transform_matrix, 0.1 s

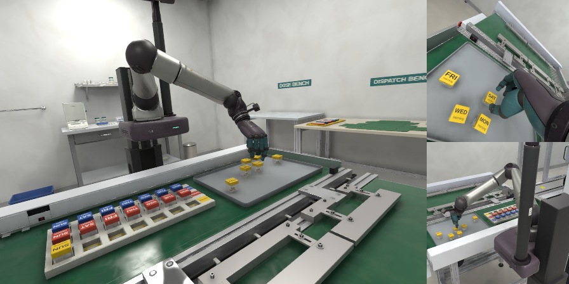R 541 219 63, 0 0 -100, 100 -5 0, 21, tips 15 21 125, 15 72 125, 6 43 74, -10 40 66, -22 39 60. Base. Camera 1067 -345 286, -80 56 -21, 59 81 -8
matrix: 0.051 0.999 -0.004 0.541 0.999 -0.051 -0.001 0.219 -0.001 -0.004 -1.000 0.063; gripper: 0.021; thumb: 0.015 0.021 0.125; index: 0.015 0.072 0.125; middle: 0.006 0.043 0.074; ring: -0.010 0.040 0.066; little: -0.022 0.039 0.060
base: 0.000 0.000 0.000

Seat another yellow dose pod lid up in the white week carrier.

matrix: 0.047 0.999 0.000 0.540 0.999 -0.047 -0.001 0.219 -0.001 0.000 -1.000 0.053; gripper: 0.026; thumb: 0.015 0.018 0.125; index: 0.015 0.075 0.125; ring: -0.010 0.040 0.065; little: -0.021 0.039 0.060
